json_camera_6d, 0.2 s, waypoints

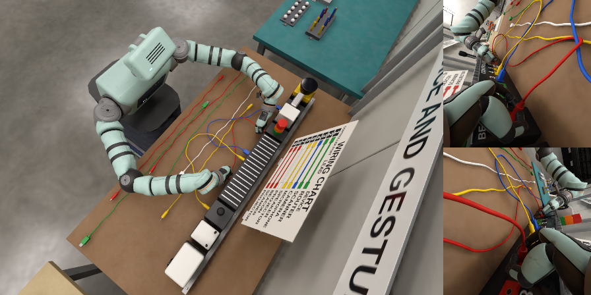R 28 137 1008, 28 54 79, 51 -78 35, 0, tips 18 34 87, 16 44 89, 6 38 53. L 195 -79 1106, 23 54 81, 57 -75 34, 0, tips 15 -30 89, 16 -48 92, 5 -38 53. Base. Camera 1025, 6 -37 -93
{"right": {"position": [0.028, 0.137, 1.008], "rotation": [-0.810, -0.310, 0.498, 0.515, -0.782, 0.350], "gripper": 0.000, "thumb": [0.018, 0.034, 0.087], "index": [0.016, 0.044, 0.089], "middle": [0.006, 0.038, 0.053]}, "left": {"position": [0.195, -0.079, 1.106], "rotation": [-0.788, -0.380, 0.484, 0.569, -0.749, 0.339], "gripper": 0.000, "thumb": [0.015, -0.030, 0.089], "index": [0.016, -0.048, 0.092], "middle": [0.005, -0.038, 0.053]}, "base": [0.000, 0.000, 0.000]}

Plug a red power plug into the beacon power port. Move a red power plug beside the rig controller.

{"right": {"position": [0.032, 0.142, 1.009], "rotation": [-0.807, -0.317, 0.498, 0.521, -0.780, 0.348], "gripper": 0.000, "thumb": [0.018, 0.051, 0.075], "index": [0.021, 0.026, 0.075], "middle": [0.006, 0.037, 0.053]}, "left": {"position": [0.200, -0.078, 1.107], "rotation": [-0.790, -0.375, 0.486, 0.565, -0.753, 0.338], "gripper": 0.000, "thumb": [0.017, -0.052, 0.074], "index": [0.021, -0.025, 0.073], "middle": [0.005, -0.038, 0.053]}, "base": [0.000, 0.000, 0.000]}
